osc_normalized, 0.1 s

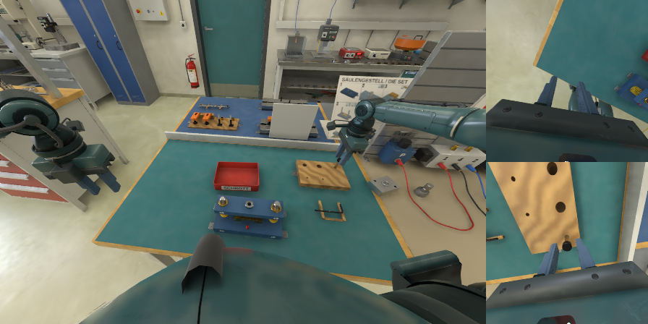R 500 -474 76, 0 1 -100, 97 -26 0, 34. L 410 289 182, 1 0 -100, 0 -100 0, 38. Base. Head -10 45. Camera 109 -14 519, 70 -12 -71, -17 -99 0

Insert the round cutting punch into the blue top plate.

[0.000, 0.000, 0.000, 0.000, 0.000, 0.000, 1.00, 0.000, 0.000, 0.000, 0.000, 0.000, 0.000, 0.31, 0.000, 0.000, 0.000, 0.000, 0.000]
